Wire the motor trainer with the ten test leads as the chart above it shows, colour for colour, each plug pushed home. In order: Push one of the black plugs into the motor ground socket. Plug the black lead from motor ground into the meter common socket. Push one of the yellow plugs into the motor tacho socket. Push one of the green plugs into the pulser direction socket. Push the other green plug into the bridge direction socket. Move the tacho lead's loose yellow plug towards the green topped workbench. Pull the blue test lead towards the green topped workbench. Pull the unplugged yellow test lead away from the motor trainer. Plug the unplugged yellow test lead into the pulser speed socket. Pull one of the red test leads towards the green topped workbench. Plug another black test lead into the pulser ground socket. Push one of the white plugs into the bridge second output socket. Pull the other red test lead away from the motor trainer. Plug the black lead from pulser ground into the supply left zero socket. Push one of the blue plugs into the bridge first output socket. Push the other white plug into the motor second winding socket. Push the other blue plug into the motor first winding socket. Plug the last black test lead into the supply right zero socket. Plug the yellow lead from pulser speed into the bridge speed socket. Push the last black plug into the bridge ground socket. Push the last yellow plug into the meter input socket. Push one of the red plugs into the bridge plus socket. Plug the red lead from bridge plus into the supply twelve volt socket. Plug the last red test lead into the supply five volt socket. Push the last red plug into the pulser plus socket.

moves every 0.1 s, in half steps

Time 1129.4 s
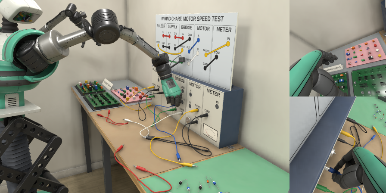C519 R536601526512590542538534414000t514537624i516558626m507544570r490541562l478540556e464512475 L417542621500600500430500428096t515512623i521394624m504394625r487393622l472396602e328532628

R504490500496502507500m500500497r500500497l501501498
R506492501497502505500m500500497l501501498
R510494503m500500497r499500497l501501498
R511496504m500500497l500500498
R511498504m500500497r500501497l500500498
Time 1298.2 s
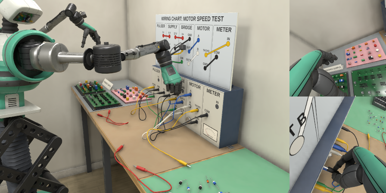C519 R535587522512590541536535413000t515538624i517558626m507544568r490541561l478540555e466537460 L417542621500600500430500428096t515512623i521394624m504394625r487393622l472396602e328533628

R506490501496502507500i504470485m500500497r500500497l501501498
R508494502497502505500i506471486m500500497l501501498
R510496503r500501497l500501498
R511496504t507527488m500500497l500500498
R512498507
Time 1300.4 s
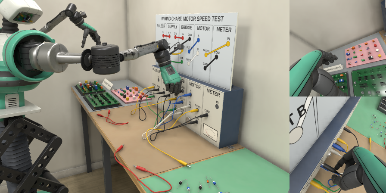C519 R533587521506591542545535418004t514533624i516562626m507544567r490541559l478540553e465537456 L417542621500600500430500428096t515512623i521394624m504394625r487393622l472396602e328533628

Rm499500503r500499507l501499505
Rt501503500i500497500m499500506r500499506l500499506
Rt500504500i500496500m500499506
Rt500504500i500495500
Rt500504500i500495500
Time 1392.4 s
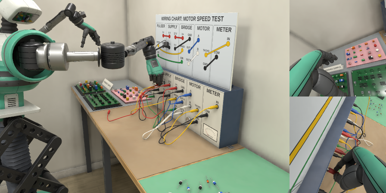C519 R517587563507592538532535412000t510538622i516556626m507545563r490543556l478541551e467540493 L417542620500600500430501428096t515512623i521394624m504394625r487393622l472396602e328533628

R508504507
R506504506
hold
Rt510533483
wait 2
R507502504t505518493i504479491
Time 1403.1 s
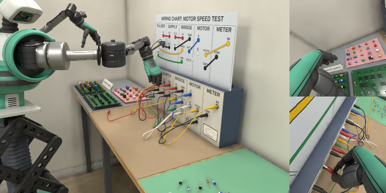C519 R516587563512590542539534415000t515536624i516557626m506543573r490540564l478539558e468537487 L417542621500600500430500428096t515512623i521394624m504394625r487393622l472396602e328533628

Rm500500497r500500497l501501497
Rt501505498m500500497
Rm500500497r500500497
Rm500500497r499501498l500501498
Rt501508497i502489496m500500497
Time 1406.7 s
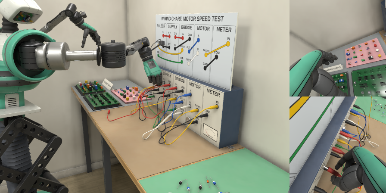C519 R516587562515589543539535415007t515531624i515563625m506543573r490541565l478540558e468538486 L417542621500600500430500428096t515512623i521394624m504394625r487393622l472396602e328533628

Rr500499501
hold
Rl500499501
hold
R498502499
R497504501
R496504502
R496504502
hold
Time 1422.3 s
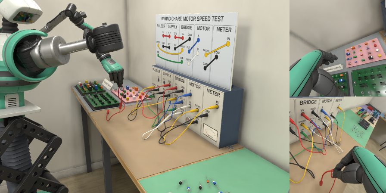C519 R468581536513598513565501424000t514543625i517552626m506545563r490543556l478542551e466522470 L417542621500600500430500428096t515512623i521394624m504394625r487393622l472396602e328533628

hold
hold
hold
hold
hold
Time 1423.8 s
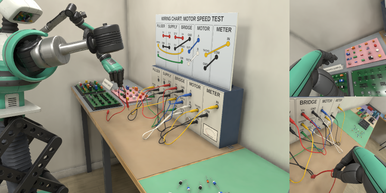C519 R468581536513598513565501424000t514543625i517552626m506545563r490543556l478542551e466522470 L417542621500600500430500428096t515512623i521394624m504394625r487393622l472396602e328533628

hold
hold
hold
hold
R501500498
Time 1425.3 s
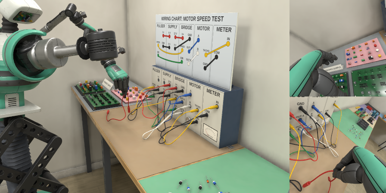C519 R475587521512599511565500424000t514543625i517552626m506545563r490543556l478542551e463526454 L417542621500600500430500428096t515512623i521394624m504394625r487393622l472396602e328533628

R502528480
R502526480
R493526480499500502500
R486526480
R480526483497500501500
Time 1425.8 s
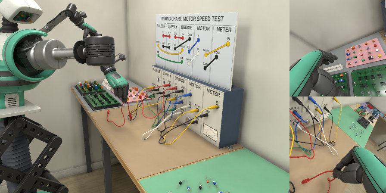C519 R474594516510599510565501424000t514543625i517552626m506545563r490543556l478542551e462530449 L417542621500600500430500428096t515512623i521394624m504394625r487393622l472396602e328533628

R478526482
R475526483499500502500
R475526483499500502500
R475524483
R475526483498500503500
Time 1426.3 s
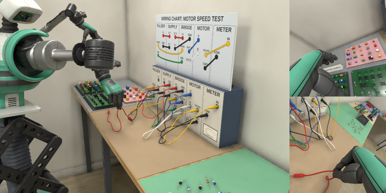C519 R469601512510599509565500424000t514543625i517552626m506545563r490543556l478542551e462533448 L417542621500600500430500428096t515512623i521394624m504394625r487393622l472396602e328533628

R477526484
R479528485
R482530487497500501500
R484532488
R486534489
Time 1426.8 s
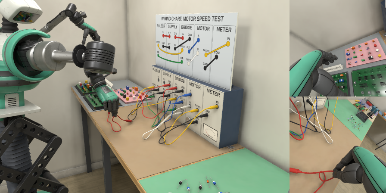C519 R463608508508599507565500424000t514543625i517552626m506545563r490543556l478542551e462535448 L417542621500600500430500428096t515512623i521394624m504394625r487393622l472396602e328533628

R486534489499500502500e499524497
R486534489498500503500e500522496
R487534487e501514503
R486534489499500502500e502512501
R486532489e501514503
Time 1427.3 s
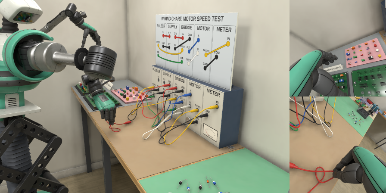C519 R459618505507600505565500424000t514543625i517552626m506545563r490543556l478542551e462539448 L417542621500600500430500428096t515512623i521394624m504394625r487393622l472396602e328533628

R491520492e499512502
Re499504502
hold
hold
R500508500t503517494i503483493m500500501r500500501l500500501
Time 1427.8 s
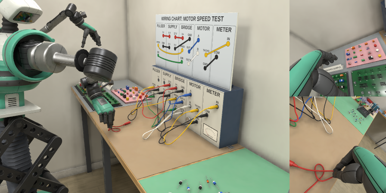C519 R458621504507600505565500424000t514543625i517552626m506545563r490543556l478542551e462541448 L417542621500600500430500428096t515512623i521394624m504394625r487393622l472396602e328533628

R500514500t502503498i501496498m500499505r500498503l501499503
R500516500t501487499i498514500m500499509r500499505l501498507
R500512500t501482499i498518500m500501508r500498505l500498505
R500508500t502481499i498520499m500500506r500499504l500499503
R500502500t501489499i499510499m500500502r500500502l500500502
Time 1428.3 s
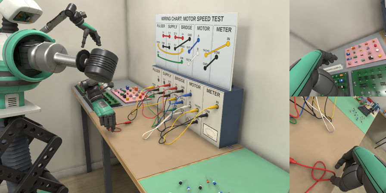C519 R458624504506600505565500424009t515530625i516565626m506545572r490541561l478540557e463542449 L417542621500600500430500428096t515512623i521394624m504394625r487393622l472396602e328533628

R500492500t500497500i499502500m500499501r500500502
R500482500m500499501r500500502l500500502
R505470503r500500502
R510462506i500499500m500500501r500500502
R517462515
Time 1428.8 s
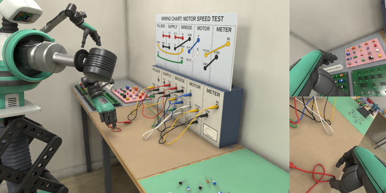C519 R459620504506600505565500424018t515524624i515570625m506543574r490541564l478539559e462541447 L417542621500600500430500428096t515512623i521394624m504394625r487393622l472396602e328533628

R520468521r500499501
R516482516
hold
R500498500
hold
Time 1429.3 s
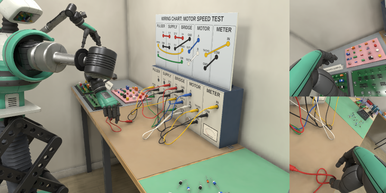C519 R462615507506600505565500424018t515524624i515570625m506543574r490540566l478539559e462539448 L417542621500600500430500428096t515512623i521394624m504394625r487393622l472396602e328533628

hold
hold
hold
R514498523500498500500t500505500i500495500
R528496547501496498500
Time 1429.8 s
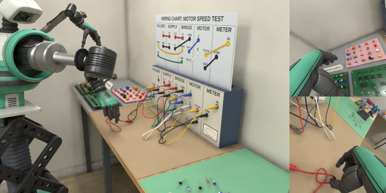C519 R463614508506600505565500424016t515525624i515569625m506543574r490540566l478539559e463539449 L417542620500600500430500428096t515512623i521394624m504394625r487393622l472396602e328533628

R534494564501494498500t500505500i500495500
R534498564504492498500t500501500
R525516548504494498500t500506498i501493498m500500499r500500499e513496540
R515530525504496498500t500501500i500498500m499500500r499500500
R506526510t500506498i501494498m500500499r500500499
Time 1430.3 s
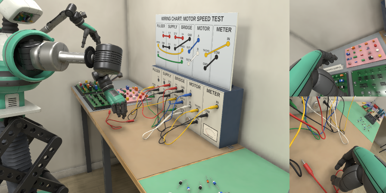C519 R470617521508599507569500427005t515532623i516561624m506543574r490540565l478539559e467539461 L417542621500600500430500428096t515512623i521394624m504394625r487393622l472396602e328533628

Rt501510497i502490497m500500497r500500497l501500498
Rt500499500i500501500m500500501r500500501l501500500
Rt500502500i500498500m500501500r500501500l501500500
R502500501t499492502i498508502m500500502r500500502l500500502
R509502512500512500500t500501500i500499500r500501500l500499500
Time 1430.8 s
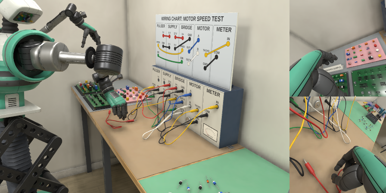C519 R471618522508599508569500428001t516535623i516558624m506544573r490540565l479539559e467539462 L417542621500600500430500428096t515512623i521394624m504394625r487393622l472396602e328533628

R515506525500524500500t499496501i499505501r500500501l500500501
R519508535500530500500t500498501
R521508538500532500500
R521510538500530500500
R518512536500524500500
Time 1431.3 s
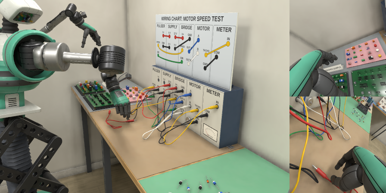C519 R476620530510599506549500413007t515531624i515562625m506543574r490540566l479539560e468541474 L417542621500600500430500428096t515512623i521394624m504394625r487393622l472396602e328533628

R514520527500514500500e501506538
R510528515e500504528
R506530506e499508513
R502524501
R500512500
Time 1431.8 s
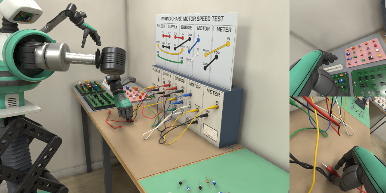C519 R478626534510599505544500410007t515531624i515562625m506543574r490540566l479539560e468544480 L417542621500600500430500428096t515512623i521394624m504394625r487393622l472396602e328533628

hold
R498502499
hold
Rt500502500i500499500
Rt499504500i500497500
hold
Rt499505500i500497500
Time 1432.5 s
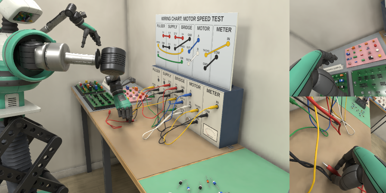C519 R478627534510599505544501410004t515533625i516560625m506543574r490540566l479539560e468544480 L417542621500600500430500428096t515512623i521394624m504394625r487393622l472396602e328533628

Rt499505500i500497501
Rt500506500i501497501
Rt500507499i501495500
Ri500500499
Rt500508498i501493498l500500499
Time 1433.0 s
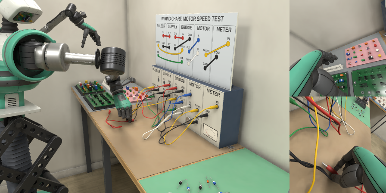C519 R478627534510599506544501410001t515534626i516558626m506543574r490540566l479539560e468544480 L417542621500600500430500428096t515512623i521394624m504394625r487393622l472396602e328533628

R501504498t500512496i501489496m500500497r500500497l500500497
hold
Rm500500497r500500497l501500497
Ri501491498m500500497r500500497l501501498
Rt501511497m500500497r500500497l501501498
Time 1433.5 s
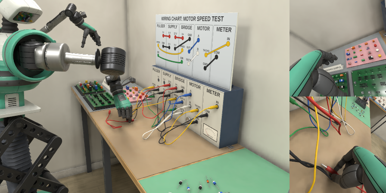C519 R478627534510599506544501410000t515535625i516557626m506544570r490540562l479540556e468544480 L417542621500600500430500428096t515512623i521394624m504394625r487393622l472396602e328533628

Rm500500497r500500497l500500498
Rm500500497r500500497l500500498
hold
Rm500500497r500501498l500501498
hold
Rt502513496i502490496m500501498l500501498
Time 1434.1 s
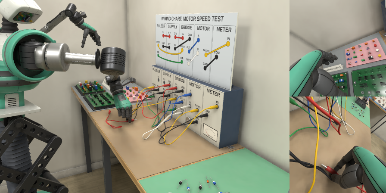C519 R478627534510599505544500410000t515535625i516556626m506544565r490541558l478541552e468544480 L417542621500600500430500428096t515512623i521394624m504394625r487393622l472396602e328533628

Rt502514496i502489496m500501498r499501499
R501502498
R501500498r500501499
R501498498r500501499
R501496498
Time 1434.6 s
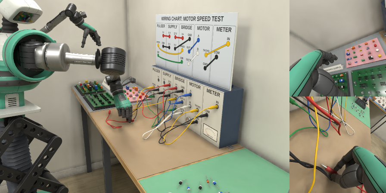C519 R478627534510599505544500410000t515535625i516556626m507545563r490542557l478541551e468544480 L417542621500600500430500428096t515512623i521394624m504394625r487393622l472396602e328533628

R501492498
R500486500
R498480499
R497468501501498498500
R497456501
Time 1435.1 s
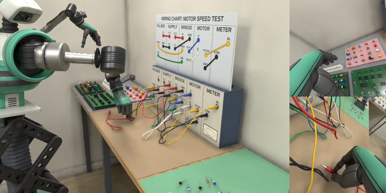C519 R478621534511599506545500410000t515535625i516557626m507545563r490542556l478541551e468542479 L417542621500600500430500428096t515512623i521394624m504394625r487393622l472396602e328533628

R498440503502496497500
R501428505503496495500e501468487
R511420513505494491500
R519418523506494490500
R525420531507492488500
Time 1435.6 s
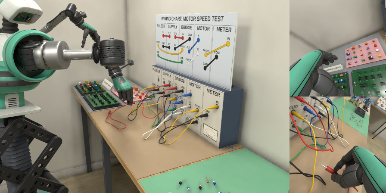C519 R480602538516598511549501413000t515535625i516557626m507545563r490542556l478541551e469535476 L417542621500600500430500428096t515512623i521394624m504394625r487393622l472396602e329533628

R531422535510492487500
R537428536512490488500
R544434540511490490500e498474503
R553444543510488492500e497474512
R559456545511488493500e497478512
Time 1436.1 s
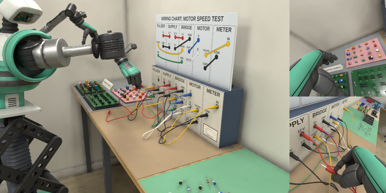C519 R492586548523595521557504418000t515535625i516557626m507545563r490542556l478541551e468529477 L417542621500600500430500428096t515512623i521394624m504394625r487393622l472396602e328533628

R560482536515490486500e499494502
R556506524519492479500
R548524513522494476500
R538524506521496477500
R521518503514498485500
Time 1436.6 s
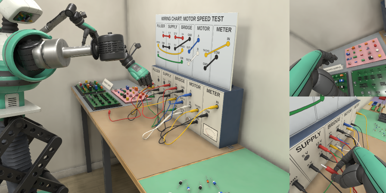C519 R505587554537585537562506422000t515535625i516557626m507545563r490542556l478541551e468530475 L418542621500600500430500428096t515512623i521394624m504394625r487393622l472396602e328533628

hold
hold
hold
hold
R509498505501504514500
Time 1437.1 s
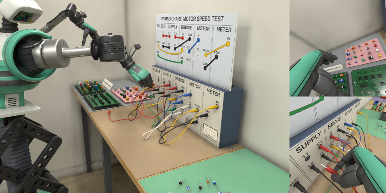C519 R505588554538585538562507422000t515535625i516557626m507545563r490542556l478541551e468531474 L417542621500600500430500428096t515512623i521394624m504394625r487393622l472396602e328533628

R519496511501508529500
R523494516505510535500
R523496516506510536500
R521496515506510536500
R521494515507510535500
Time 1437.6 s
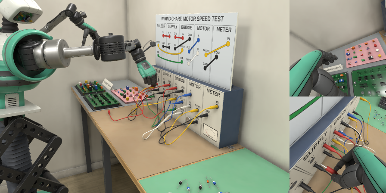C519 R509587557516591539551526418000t515536625i516557626m507545563r490542556l478541551e468531479 L417542621500600500430500428096t515512623i521394624m504394625r487393622l472396602e328533628

R523494516505508524500
R525496517502504513500
R523498516
R520498510502500501500
R511500504
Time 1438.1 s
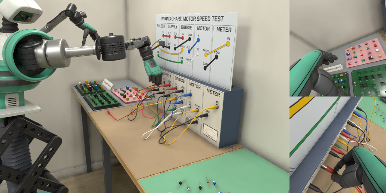C519 R515586561506591541545534417000t515536625i516557626m507545563r490542556l478541551e468531485 L417542621500600500430500428096t515512623i521394624m504394625r487393622l472396602e328533628

hold
hold
hold
R502498501
R504498500t503513496i502488495m500500499r500501499
R503498502502504497500e499490502
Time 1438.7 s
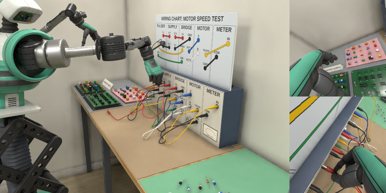C519 R516587562506591541545534417000t515536625i516557626m507545563r490543556l478541551e468531486 L417542621500600500430500428096t515512623i521394624m504394625r487393622l472396602e328533628

R501500503504510493500e500494500
R500502504505512491500
R500508504504512493500
hold
R501502503501504498500
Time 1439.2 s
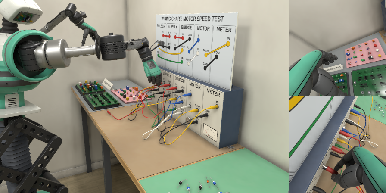C519 R516587562514589543540535415000t514536625i516557626m507545563r490543556l478541551e468531486 L417542621500600500430500428096t515512623i521394624m504394625r487393622l472396602e328533628

hold
hold
Rt504511497i502489496
R503502502t503509497i501491497
R505504503t503507498i501492498m500500501r500500501l500500501
R507504504t503506498i501494498m500500503r500499502
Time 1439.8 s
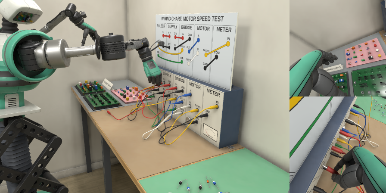C519 R516587563515589543539535415001t514536625i516558626m507545563r490543556l478542551e468531486 L417542620500600500430500428096t515512623i521394624m504394625r487393622l472396602e328533628

R507504504t503506499m500499504r500499503l501499502
R509504505t503505499i501495499m500499504r500499503l501499503
Rt502505499m500499503r500499503l501499503
Rm500500503r500499503
Rt502504499i501495498m500500503l500499502
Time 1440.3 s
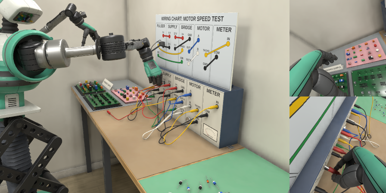C519 R517588563515589543539535415001t514535625i516558626m507544569r490541561l479540555e468531487 L417542621500600500430500428096t515512623i521394624m504394625r487393622l472396602e328533628

Rr500499502
R502500501t503506499i501493498m500500502l500500502
R503498499498502503500t503515495i502485495m499500500l501500500
R503494499498502508500t504525490i504475489m500500498r500501498l500501498
R503492499498504508500t505530486i506470485m500500497r500500497
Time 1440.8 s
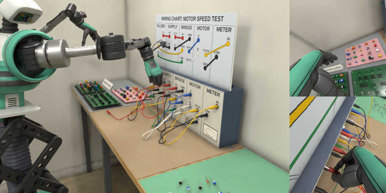C519 R517587563512590542537535414000t515537625i517558626m506544569r490541561l479540555e468531488 L417542621500600500430500428096t515512623i521394624m504394625r487393622l472396602e328533628

R503492499498504508500t505529487m500500497l500501498
R504492500496502507500m500500497r500500497l501501498
R507494500497502505500m500500497l501501498
R510496503m500500497r500501497l500501498
R511496504
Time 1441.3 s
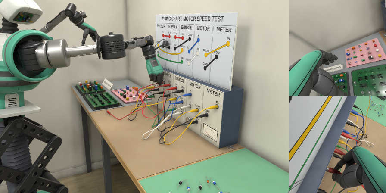C519 R518586563509591540534535413000t514537624i516558626m506544565r490541557l479542552e467531491 L417542621500600500430500428096t515512623i521394624m504394625r487393622l472396602e328533628

R511498504m500501498l500500498
R510498503m500501498r499501499
R505500503
R502502504
hold
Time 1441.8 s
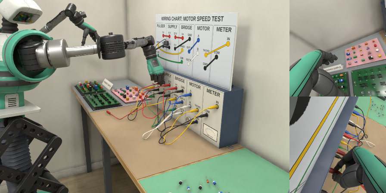C519 R519586563509591540534535413000t513538624i516558626m506545563r490542556l478541551e467531492 L417542620500600500430500428096t515512623i521394624m504394625r487393622l472396602e328533628

Rt507527488r500501499
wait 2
R502500501500500500500t504514495i503484494
R500500500500498500500t499500500i500499500r500499500
R495500497501494498500t500499500i500501500
R490500494501490498500t500499500i500502500
R485500491501486498500t500499499i500502499
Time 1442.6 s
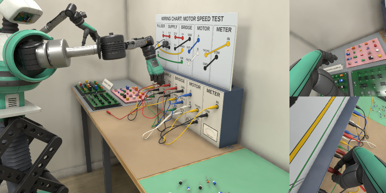C519 R518587563508591540537535414002t514535625i516560626m506545563r490542556l478541551e467531490 L418542621500600500430500428096t515512623i521394624m504394625r487393622l472396602e329533628

R481498489502486497500t500498499i500502499
R483498490502488497500t499497500i499503500
R488498493501492498500i499502500
Rt500499500i499500500m500500502r500500503l500500503
Rt501500500i500499500m500499507r500499504l500499503
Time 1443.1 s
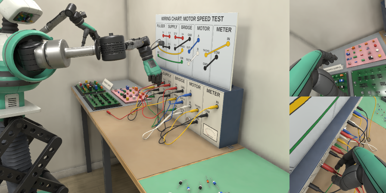C519 R514586561506591542545535418006t513532624i515563626m506545563r490542556l478541551e468531484 L417542620500600500430500428096t515512623i521394624m504394625r487393622l472396602e328533628

Rm500499505r500499507l501498506
Rt501500500i500499500m500499508r500499505l500499503
Rt501503500i500496500m500500507r500499506l501499506
Rt501505500i501494500
Ri501494500
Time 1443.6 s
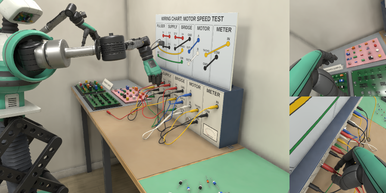C519 R515586561506591542545535418003t514534624i515560626m507543573r490540565l479539558e468531484 L417542621500600500430500428096t515512623i521394624m504394625r487393622l472396602e328533628

R499500502t501504500i501493500
Rt500504500
Rt500501500i500496499
R500500500t501510496i502486494m500500498r500500499l500500498
Rt503523491i505474489m500500497r500500497
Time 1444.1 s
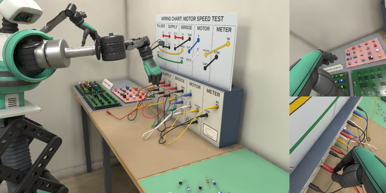C519 R515586561506591542545535418000t515536625i516554626m507544574r490540566l479539560e468531484 L417542620500600500430500428096t515512623i521394624m504394625r487393622l472396602e329533628

Rt503531486i506469484m500500497l500500497
Rm500500497r500500497
R501500503m500500497r500500497l501501497
R504498505m500500497r500500497
R508498507m500500497r500500497l501501498
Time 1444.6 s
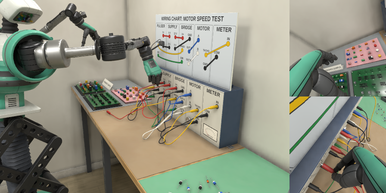C519 R515586561506591542545535418000t515538624i516553626m507544569r490540561l479540555e468531485 L417542620500600500430500428096t515512623i521394624m504394625r487393622l472396602e328533628

R513496510m500500497r500500497l500500498
R516496512
R518496513m500500497r500501498l500500498
R520498514
R519498516m500500497r500501498l500501498e498494515
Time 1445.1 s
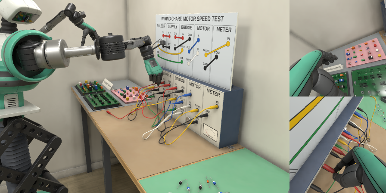C519 R516586562506591541545535417000t513539624i516555626m507544565r490540558l479540553e468531487 L417542620501600500430501428096t515512623i521394624m504394625r487393622l472396602e328533628

R516498516e498494515
Re498494511
Rm500501499r499502499l500501499
hold
hold
R508500507t506524490i506470486m500500501r500500501l500500501
